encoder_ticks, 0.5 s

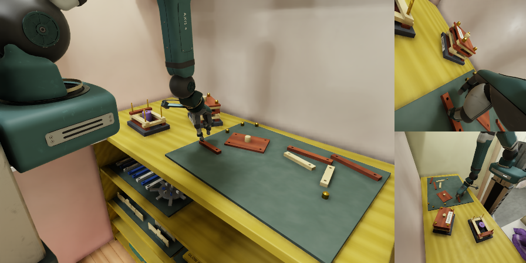R joints 3 50 126 -34 -14, 525 -20 54, 3 -14 -99, 99 13 1, 23, tips 15 21 125, 16 73 125, 6 44 74. Torso joints 756. Base. Camera -106 -461 424, 72 55 -42, 60 -80 -1
2086,2611,3480,1662,1893,23,15,21,125,16,73,125,6,44,74,756,0,0,2048

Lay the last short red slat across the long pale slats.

2075,2667,3483,1592,1822,23,16,21,125,15,73,125,6,44,75,756,0,0,2048
